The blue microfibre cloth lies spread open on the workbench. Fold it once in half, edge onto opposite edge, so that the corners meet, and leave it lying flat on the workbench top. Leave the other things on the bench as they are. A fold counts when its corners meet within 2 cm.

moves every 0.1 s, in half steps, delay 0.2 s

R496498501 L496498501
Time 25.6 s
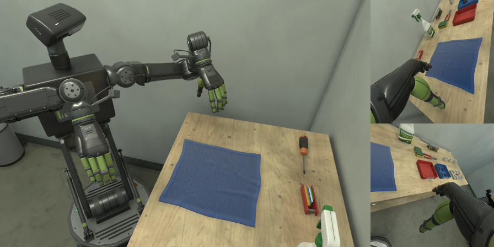C539 R443637374500600499549499413096t515488623i521606624m504606625r487607622l472604602e357593370 L520635451499600500452500588096t515512623i521394624m504394625r487393622l472396602e506639525

hold
Li501500500r500511501l500502501
L498496501i502500500m501500500r500542494l502524507
Li502500500m502500500r502563467l506554496
Lr503551448l507561468
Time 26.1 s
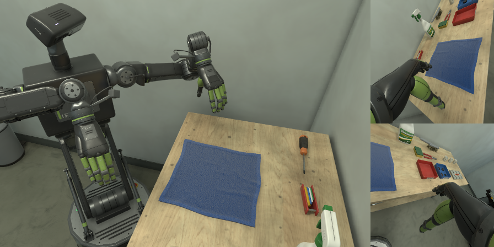C539 R443637374500600499549499413096t515488623i521606624m504606625r487607622l472604602e357593370 L520635451499600500452500588096t515512623i522395624m504394625r487401622l472398603e506639525

Ll505538455
Ll501511465
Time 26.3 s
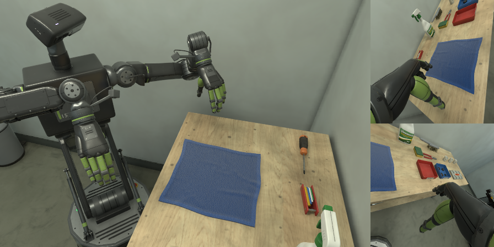C539 R443637374500600499549499413096t515488623i521606624m504606625r487607622l472604602e357593370 L521635451499600500452500588096t515512623i523395624m505394625r488450602l476438606e506639525

Ll500500486
Lr500499495l500499494
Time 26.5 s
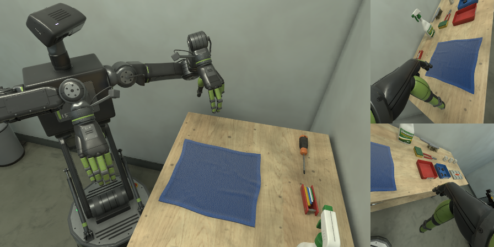C539 R443637374500600499549499413096t515488623i521606624m504606625r487607622l472604602e357593370 L521635451499600500452500588096t515512623i523394624m506394625r490461572l479462570e506639525

hold
Le503514489
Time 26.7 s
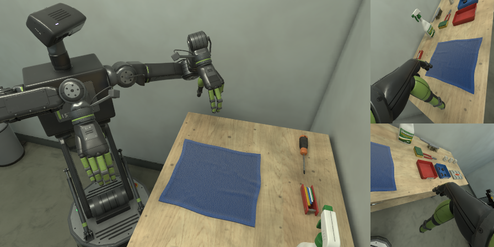C539 R443637374500600499549499413096t515488623i521606624m504606625r487607622l472604602e357593370 L521635451499600500452500588096t515512623i523394624m506394625r490461570l478462563e506639525

L496498501e506524477
Le507526473
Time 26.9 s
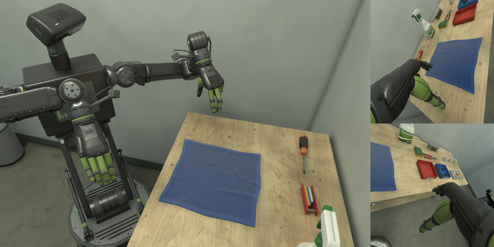C539 R443637374500600499549499413096t515488623i521606624m504606625r487607622l472604602e357593370 L521635451499600500452500587096t515512623i523394624m506394625r490460567l478461560e506640524

Le506524471
R500498500t500506501i500494501m500493500r500493500l500495503 L499498496t500494501i500509501m500507500e505516476
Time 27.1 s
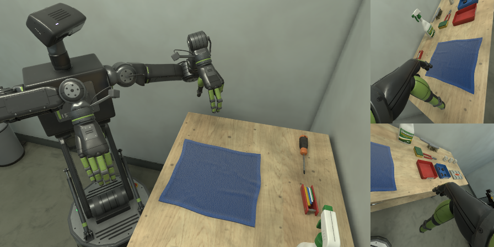C539 R443638374500600499549499413096t515488623i521606624m504606625r487607622l472604602e357593370 L520635451499600499452500588096t515512623i523394624m506394625r490460566l478461560e507643521

R507502502500496500500t500512501i500488501m500488500r500488500l500491505 L503502480500494500500t500488501i500515501m500512500e503494495
R514508504500490500500t500512501i500486501m500488500r500488500l501491504 L508508464499490498500t500487501i501514500m500512500e504478499
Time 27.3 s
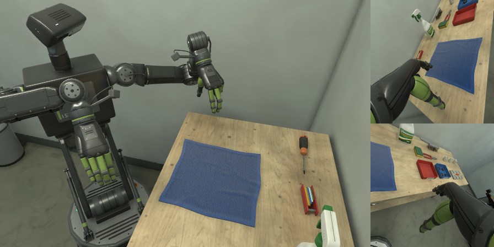C539 R443637374500600499549499413096t515488623i521605624m504606625r487606622l472604602e357593370 L521635450499600499452500588096t515512623i523395624m506394625r490460566l478461560e507645518

R520510505499488498500t500512500i500489500m500488500r500488500l501490504 L513510452499488498500t500487500i501511500m500512500e506464505
R524512503499488498500t500512500i500489500m500488500r500488500l500492503 L516512447500488500500t500488500i500512500m500512500e505452511
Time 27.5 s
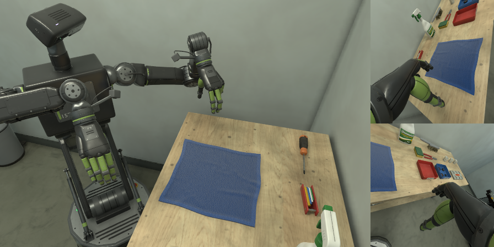C539 R445638374500600499552499414081t515499624i521594626m504596625r488596622l472596607e358593370 L522636446500600499448500586080t515501624i523409625m506405625r490460566l478461560e508642519

R526512505499486498500t500512500i500489500m500488500r500488500l500484502 L521514442498486499500t500487500i500513500m500512500e510476478
R533516507499484498500t500512500i500489500m500488500r500488500l500486501 L524520426498482499500t500487500i500512500m500512500e519520428
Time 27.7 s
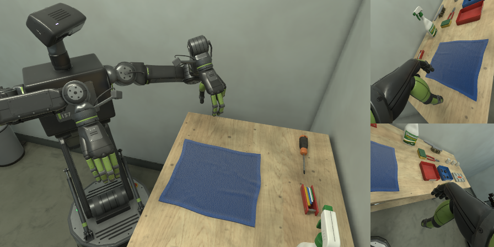C539 R448640374500600499556499417067t515505624i521587626m504588625r488588622l472591609e360595370 L523638440499600500445500584066t515494624i524415625m506412625r490460566l478461560e508637519

R540522507499482498500t500511500i500488500m500488500r500488500l500490499 L526524411499482498500t500489500i500511500m500512500
R542526507500482500500t500510500i500488500m500488500r500488500l500492499 L527526405499482498500t500490500i500505500m500512500
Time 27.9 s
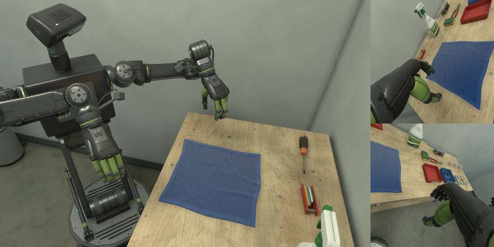C539 R450641375501600499559499420056t515511624i521582626m504583625r488583622l473582610e362596370 L525639435500600499441501581053t515488624i524422625m506418625r490460566l478461560e510638512

R542524507499482498500t500509500i500494500m500495500r500495500l500496500 L527528405499482498500t500493500i500504500m500505500
R540524509499482498500t500502500i500496500m500495500r500496500l500496500 L525528407499482496500t500497500i500502500m501504500
